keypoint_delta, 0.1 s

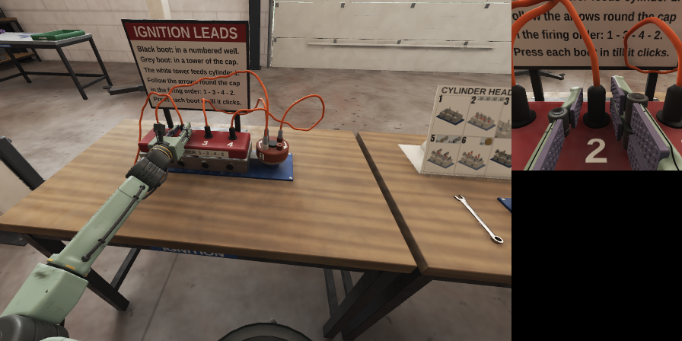R -258 364 647, 11 2 99, 99 0 -11, 31. Base. Camera 499, 0 65 76, 100 0 0

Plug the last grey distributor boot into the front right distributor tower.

R499498478495503499495503501 B500500500
